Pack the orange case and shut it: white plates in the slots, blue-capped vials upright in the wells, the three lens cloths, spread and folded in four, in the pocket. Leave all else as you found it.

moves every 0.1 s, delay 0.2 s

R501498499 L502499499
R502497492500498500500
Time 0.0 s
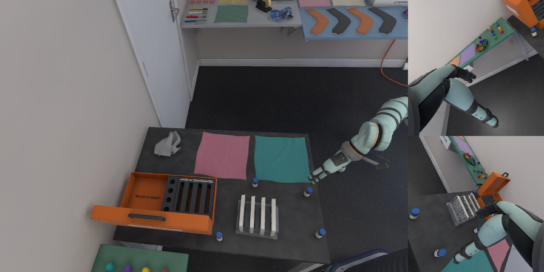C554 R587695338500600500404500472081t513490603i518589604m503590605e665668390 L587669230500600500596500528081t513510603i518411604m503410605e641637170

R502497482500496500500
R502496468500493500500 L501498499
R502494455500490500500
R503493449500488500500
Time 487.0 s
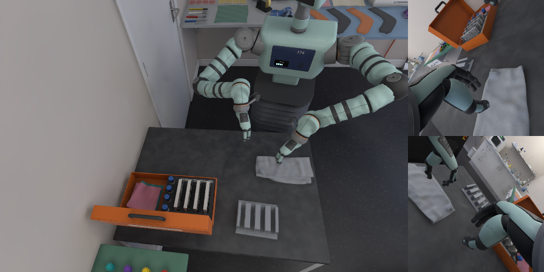C554 R527717400500600499506499400032t513517604i518562605m503561605e481705472 L568733380499600499574502568032t513483604i518439606m504438605e652654401

R519514484499502500500 L526504497500486500500
R520515484499503500500 L525504497500486500500e511501502
R520515484499503500500 L524504497500485499500
R520514484499503500500 L524504497500485499500
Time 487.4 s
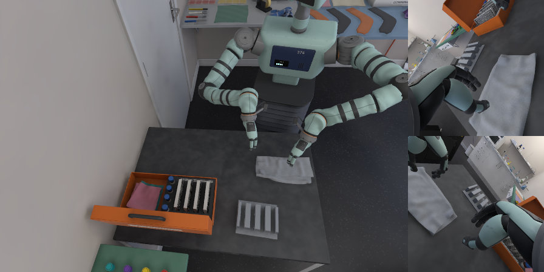C554 R535723392500600498502498400032t513517604i518562605m503561605e489709466 L580735378498600498557502582032t513483604i518439606m504438605e660655402

R519514485 L522503497500485500500
R518513486499502500500 L520503497499486500500
R516513488499503500500 L518504498499487499500
R513513490 L517505498500488499500
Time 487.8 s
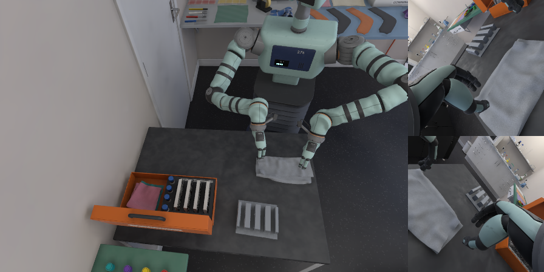C554 R543731385500600498499498400032t513517604i518562605m503561605e497711461 L590737376499600498536502593032t513483604i518439606m504438605e664656403

R510518492499501500500 L515509498500492500500
R508523494 L513513498500496500500
R505520496 L510513498500498500500
R503514499 L505509499500498500500
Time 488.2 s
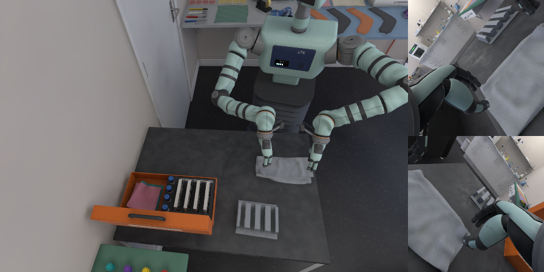C554 R549739380500600498496498400032t513517604i518562605m503561605e503714460 L597741375499600498522503597032t513483604i518439606m504438605e666659403

R501507501 L502504501
hold
hold
hold
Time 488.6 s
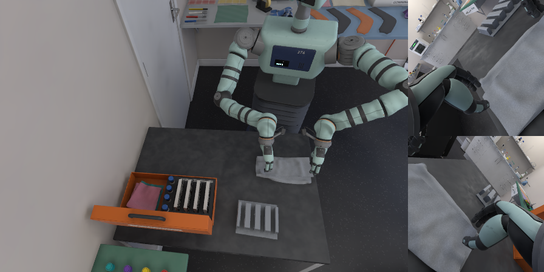C554 R550744379500600498496498400032t513517604i518562605m503561605e504715460 L599745374499600498520502598032t513483604i518439606m504438605e667661403

L500499501
R499499501
R499502500 L500501501e496500499
R499505500 L499504502e494502498
R499508500 L499508502
R498512499 L500511502500499500500
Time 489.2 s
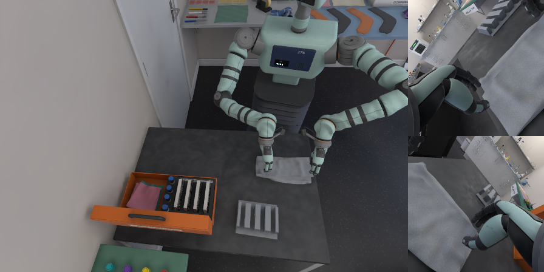C554 R550745379500600497496497400032t513517604i518562605m503561605e504715460 L599745374499600498520502598032t513483604i518439606m504438605e667660403

R498511498 L500510502
R499509499 L500509502
R499507500 L500507502499499500500
R499504500 L499504502
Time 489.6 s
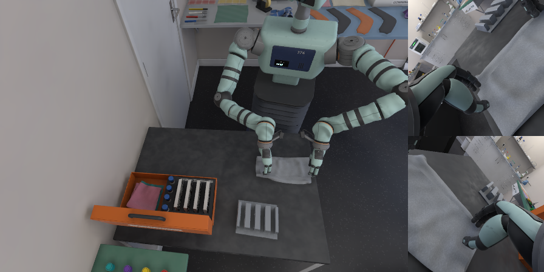C554 R549751378500600498496498400032t513517604i518562605m503561605e505717461 L599751375499600498519502598032t513483604i518439606m504438605e665664402

L499501501
R500500501
hold
hold
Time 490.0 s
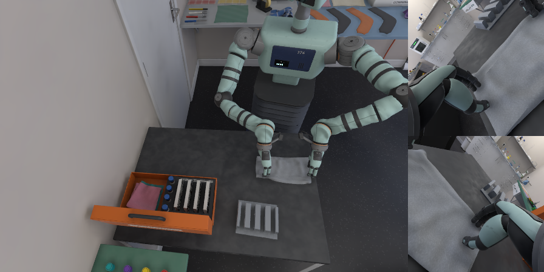C554 R549753377500600497496497400032t513517604i518562605m503561605e505717461 L599753375499600497518503598032t513483604i518439606m504438605e664666402

hold
hold
hold
L499498501
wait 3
L499499502
R500500501 L499500502
R500502501 L500500501
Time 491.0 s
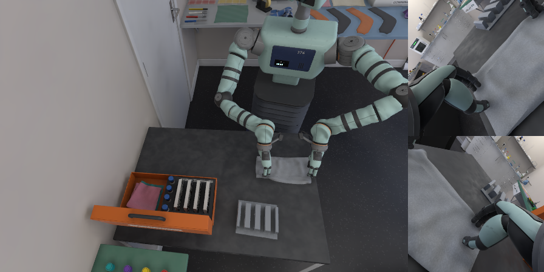C554 R549753377500600497496497400032t513517604i518562605m503561605e505717461 L599753375499600497518503598032t513483604i518439606m504438605e664666402

R500502501
R500502501 L500499501
Rt500500501 L500500501
Rm500501501
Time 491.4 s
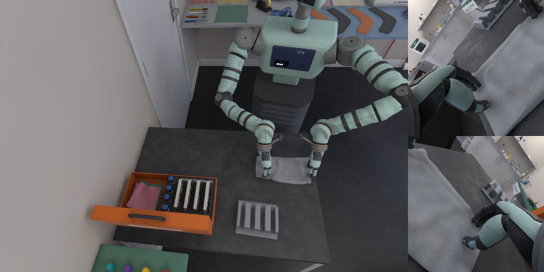C554 R549754377500600497496497400032t513517604i518562605m503561605e505717461 L599753375499600497518503598032t513483604i518439606m504438605e664666402

R499502501 L499500500
L500501500t500501501
Lt500501501
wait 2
Rt500503500i500498500m500497500 Lt500497500i500504500m500503500
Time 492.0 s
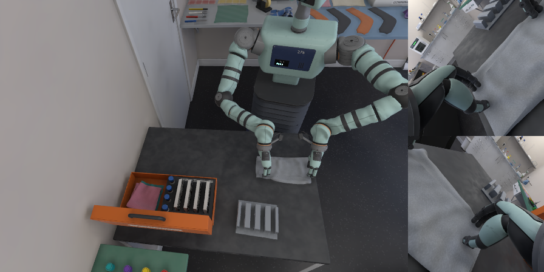C554 R549753377500600497496497400032t513518605i518562605m503562605e505717461 L599753375499600497518503598031t513482605i518439606m504439605e664667402

Rt500505500i500496500m500495500 Lt500495500i500506500m500505500
R500502501i500496500m500495500 L500500501i500506500m500505500
Rt500505500i500496500m500495500 Lt500494500i500506500m500505500
Rt500506500i500496500m500495500 Lt500495500i500506500m500505500
Ri500496500m500495500 L500501500t500495500i500507500m500505500
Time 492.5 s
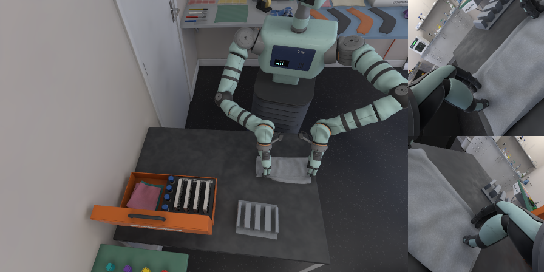C554 R549753377500600498496498400025t512520605i518558605m503557605e505717461 L599753375499600498518503598023t513479605i518444606m504443605e664667402

Rt500506500i500496500m500495500 Lt500495500i500507500m500505500
Rt500506500i500496500m500495500 Lt500495500i500507500m500505500
Rt500506500i500496500m500495500 L500500500t500494500i500508500m500505500
Rt500506500i500495500m500495500 Lt500494500i500508499m500505500
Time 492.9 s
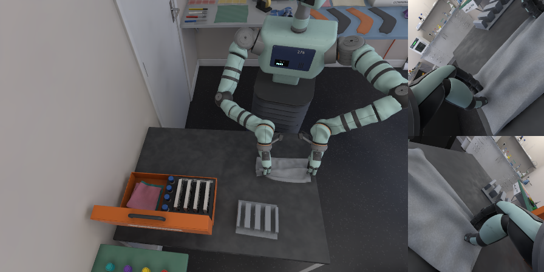C554 R549753377500600498496498400015t512525605i518554605m503551605e505717461 L599753375499600497518503598012t513474605i518451606m504449605e664667402

Rt501507500i500495500m500495500 L500501501t500493500i499509498m500506500
Rt501507499i500495500m500494500 Lt500494499m500506499
R499502501t501503499i500495500m500494500 Lt500497499i499504499m500506500
Ri500494500m500494500 Lm500506499
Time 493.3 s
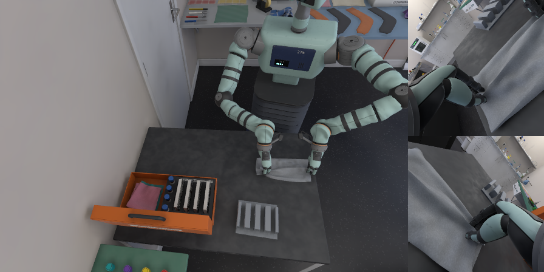C554 R549753377500600497496497400006t512529606i518549605m503546606e505717461 L599753375499600497518503598004t512471606i519456606m504455606e664667402

Rt500501499i500494499m500499499 Lm500506499
Ri500493498 L501501501t502488497i499508497m500502498
Rt500506499i500496499m500498499 Lt503480493i498512495m500504497
Rt501514496i499492497m500494498 Lt503473490i498516493m500506496
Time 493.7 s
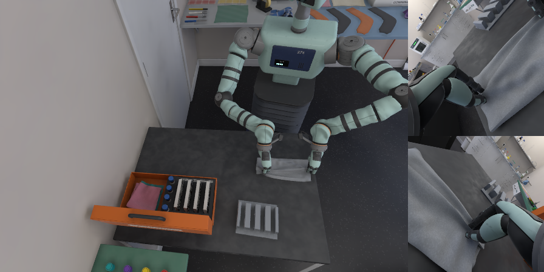C554 R549753377500600497496497400002t513529605i518544606m503542605e505717461 L599753375499600497518503598003t512473606i518457606m504459606e664666402

Rt502521492i498487494m501492497
Rt502523490i498485493m501491496
Li499515493
hold
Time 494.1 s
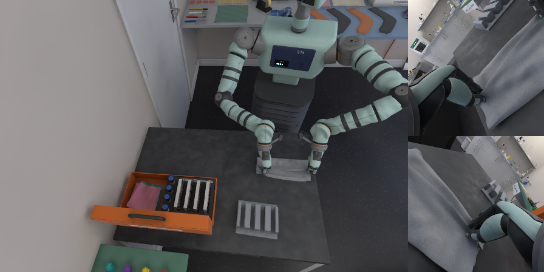C554 R549753377500600497496497400000t513530605i518543606m504542605e505717461 L599753375499600497518503598000t511470605i517459605m502459605e664666402

Li498516493
R499503501
hold
Lt504475490m502506497
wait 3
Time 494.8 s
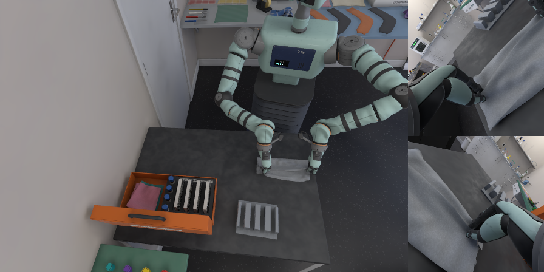C554 R549753377500600497496497400000t513531605i517543606m503541605e505717461 L599753375499600497518503598000t512469605i519459605m504459605e664666402

R499502501
hold
R499503501
L500500501
hold
L500501500
R499502501
L500501501
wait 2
R499496501 L500495501
R499488501 L500487500
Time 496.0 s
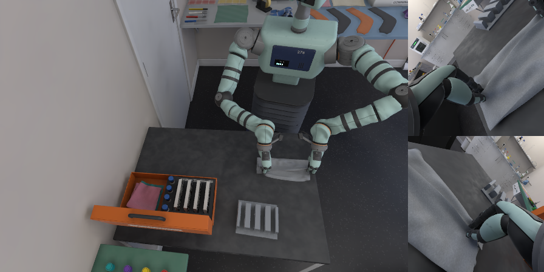C554 R549753377500600497496497400000t513531605i517543606m503541605e505717461 L599753375499600497518503598000t512469605i519459605m505459605e664666402

R500478502 L500478500501500500500
R500471503 L501471502
R500467502501500500500 L501468502
R501467501 L501468500500500499500
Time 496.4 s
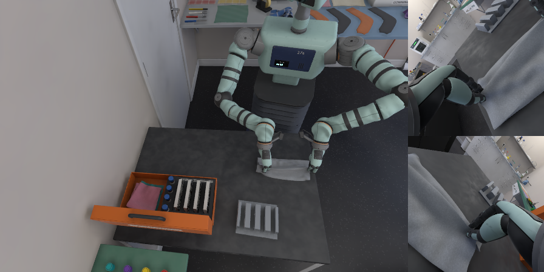C554 R549747377500600497496497400000t513531605i517543605m503541606e504715460 L599747374499600498518502598000t512469605i519459605m505459605e666661403

R501469500 L502469497501501499500e504478505
R501470499 L501470496
R502468498501501500500 L501469496
R503469498 L502469496
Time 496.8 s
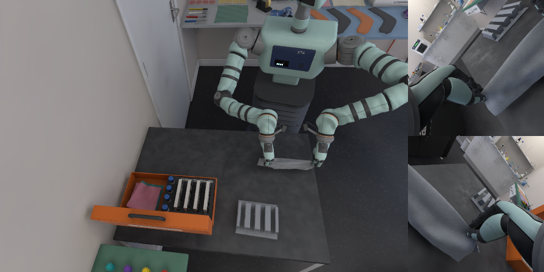C554 R550734377500600498496498400000t513531605i517543605m503541606e505710456 L599733374500600499519501598000t512469605i519459605m505459605e669651405

R503469498 L503469495501501500500
R503469497 L503469494
R503470494501500500500 L502470492
R502471491 L502471489
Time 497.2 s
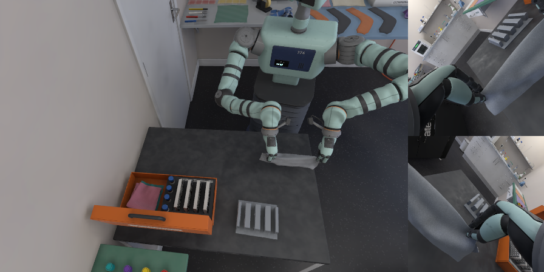C554 R551722376500600499495499400000t513531605i517543605m503541606e506705452 L600722372500600500520500598000t512469605i519459605m505459605e672646408

R502473487 L502473485500500499500
R503475484 L502476482
R503477482 L503477481
R503478480 L503477480
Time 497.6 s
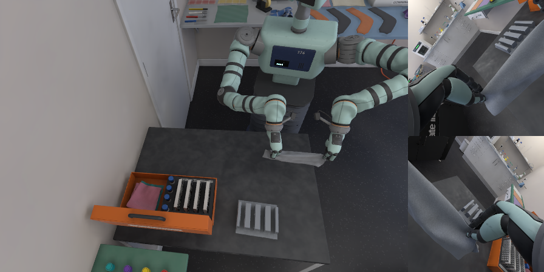C554 R552709370500600501495501400000t513531605i517543605m503541606e511694445 L601708365500600500520500598000t512469605i519459605m505459605e674640411

R503478480 L503478479
R502478481 L502479479e493495499
R502480483 L502480482
R501483486 L502482485
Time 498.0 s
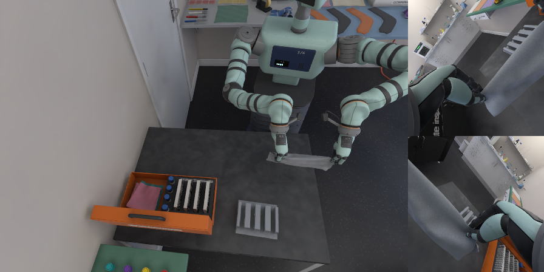C554 R553700362500600501495501400000t513531605i517543605m503541606e516686441 L603700357500600501520499598000t512469605i519459605m505459605e673639411

R501487490 L501487489
R501490493 L500490493
R500494497 L500494497
R499497501
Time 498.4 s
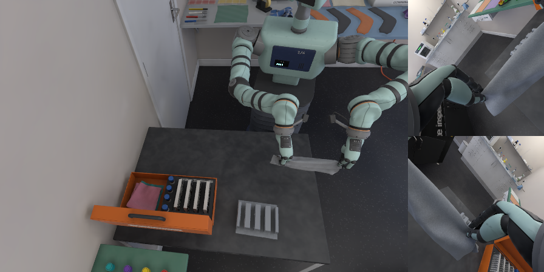C554 R554694355500600501495501400000t513531605i517543605m503541606e522678438 L604693349500600501520499598000t512469605i519459605m505459605e671637411

hold
hold
hold
R499504506 L499504505
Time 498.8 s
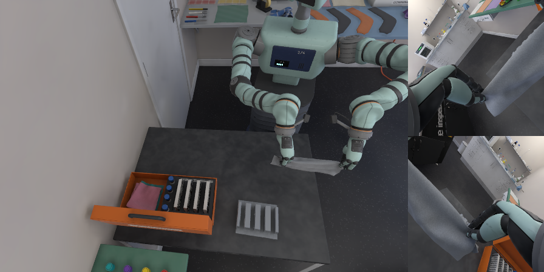C554 R555692354500600500495500400000t513531605i517543605m503541606e523676438 L604692348501600500520500598000t512469605i519459605m505459605e671637411

R499511510 L499511510
R498517515 L499518515
R497522519 L498522518
R498524520 L498524520
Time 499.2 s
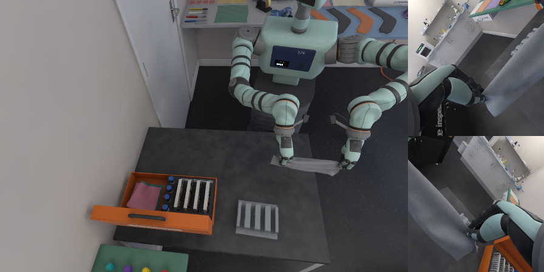C554 R555696356500600500495500400000t513531605i517543605m503541606e519682439 L604696350501600500520500598000t512469605i519459605m505459605e672639411

R498525520 L498525520
R498525520500499500500e486521510 L498525520
R498525520 L498525520
R497525520 L498525519
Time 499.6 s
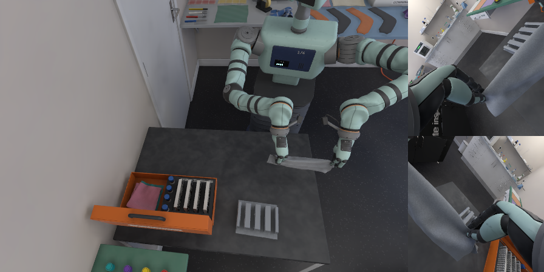C554 R554707364500600499495499400000t513531605i517543605m503541606e513693444 L603708358501600500520500598000t512469605i519459605m505459605e674642410

R497525519 L499526519
R498525517 L499526518
R499527515 L499527516e494511494
R500529513 L500529513501500500500
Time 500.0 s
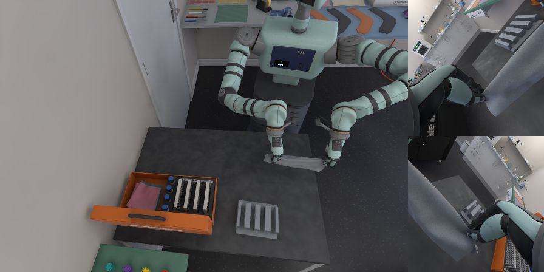C554 R553719372500600499496499400000t513531605i517543605m503541606e508703450 L603720366501600500520500598000t512469605i519459605m505459605e673647408

R500529510 L501529510
R500529507501500500500 L501530508
R500530505502500500500 L500530505501500500500
R499529498504500500500 L499529497504500500500
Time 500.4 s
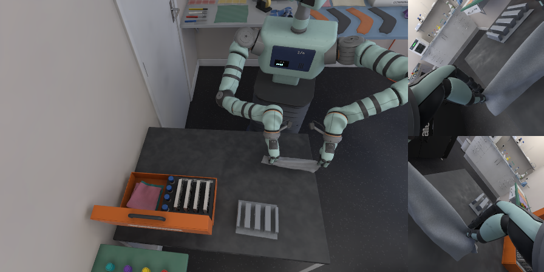C554 R553732377500600500496500400000t513531605i517543605m503541606e507711455 L603733371501600501520499598000t512469605i519459605m505459605e671653406

R498527491505500500500 L499527491506501499500
R499525492 L499525492503501499500
R499522496498500500500 L500522496498500501500e492516496
R499516500495500500500 L500515500495500501500
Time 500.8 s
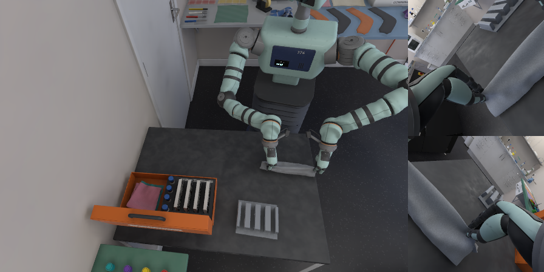C554 R553744376500600505496505400000t513531605i517543605m503541606e509712455 L602745370502600506520494598000t512469605i519459605m505459605e668659404

R500509502495500500500 L500509502495500501500
R500504503497500500500 L500504502
L500501502499500500500
R499499500 L500501501499500500500
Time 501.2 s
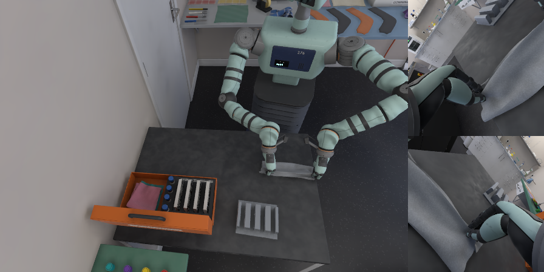C554 R553752374500600500496500400000t513531605i517543605m503541605e510716458 L602753369500600501520499598000t512469605i519459605m505459605e667665403

hold
hold
hold
hold
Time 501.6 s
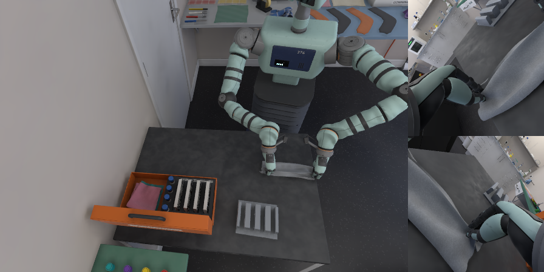C554 R553753374500600500496500400000t513531605i517543605m503541605e510716458 L602753369500600500520500598000t512469605i519459605m505459605e667666403

L500499501
hold
hold
L500499501
L500498501
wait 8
R499499501499500500500t502520492i499488495m501494497 L500500501t503478491i497513494m499505497
Rt501508497i500499499m500504499 L501502501499500500500t502491496i499499500m499495500
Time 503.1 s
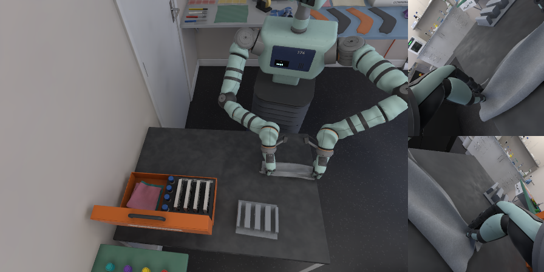C554 R553753374500600500496500400000t513531605i517543605m503541606e510716458 L602753369500600501520499598000t512469605i519459605m505459605e667665403

R500500502499500500500t500492499i502514501m500516500 L501502501t501508499i500486501m499484500
Rt500485500i502520500m500520501 L501502501499500500500t501515499i499480501m499479501
R500499501499500500500t500482500i502519499m500516500 L500502501499500500500t501518500i499480499m500483500
R500499500t500489500i501511499m500510499 L500501501499500500500t500516500i498482498m500490500
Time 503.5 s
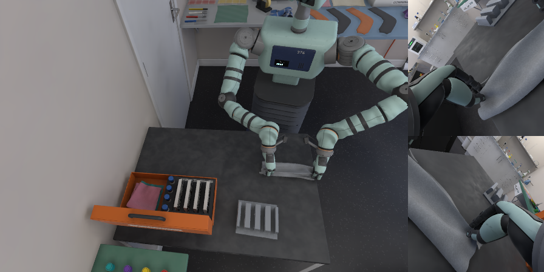C554 R553753374500600499496499400014t513526604i517553606m503553606e509716458 L602753369500600499520501598012t513473604i519450606m504447605e667666403

R500499501499500500500t500496500i500504500m500504499 L500500501499500500500t500512500i498486498
R500498501m500502500 Lm500499500
R500496501i500499500 L500498502t500507500
Ri500499500 L500497502t501500500i500496500
